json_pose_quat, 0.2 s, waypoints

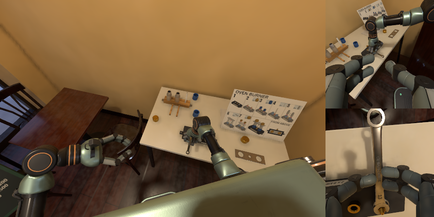R 428 -272 58, 3 9 -100, 50 86 9, 7, tips 0 -14 130, 12 11 131, -12 11 131. L 331 72 400, 11 -88 -47, -99 -7 -11, 18, tips 0 18 145, 12 -17 146, -12 -17 146. Base. Head -13 53. Camera 125 -17 884, 58 -14 -80, -23 -97 0
{"right": {"position": [0.428, -0.272, 0.058], "rotation": [0.005, 0.262, 0.964, 0.046], "gripper": 0.007, "thumb": [0.000, -0.014, 0.130], "index": [0.012, 0.011, 0.131], "middle": [-0.012, 0.011, 0.131]}, "left": {"position": [0.331, 0.072, 0.400], "rotation": [0.316, 0.605, -0.606, 0.409], "gripper": 0.018, "thumb": [0.000, 0.018, 0.145], "index": [0.012, -0.017, 0.146], "middle": [-0.012, -0.017, 0.146]}, "base": [0.000, 0.000, 0.000], "head": [-0.232, 0.925]}

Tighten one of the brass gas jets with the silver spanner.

{"right": {"position": [0.433, -0.265, 0.057], "rotation": [0.007, 0.327, 0.944, 0.046], "gripper": 0.000, "thumb": [0.000, 0.002, 0.119], "index": [0.012, -0.003, 0.122], "middle": [-0.012, -0.005, 0.120]}, "left": {"position": [0.331, 0.073, 0.400], "rotation": [0.315, 0.604, -0.607, 0.409], "gripper": 0.017, "middle": [-0.012, -0.015, 0.146]}, "head": [-0.230, 0.928]}
